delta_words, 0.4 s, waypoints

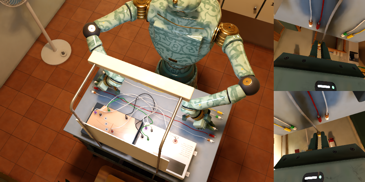R -305 1347 688, -64 71 29, -46 -5 -89, 12. L 331 1340 400, 65 70 -29, 38 4 92, 12. Base. Camera 1429, -5 91 42, 100 5 0

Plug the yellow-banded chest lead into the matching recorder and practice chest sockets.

R right 10 up 72 near 68 tipnear 17 cw 11 tipright 9 close 12 L left 54 up 81 near 20 tipnear 5 ccw 13 tipleft 18 close 12 B500500500
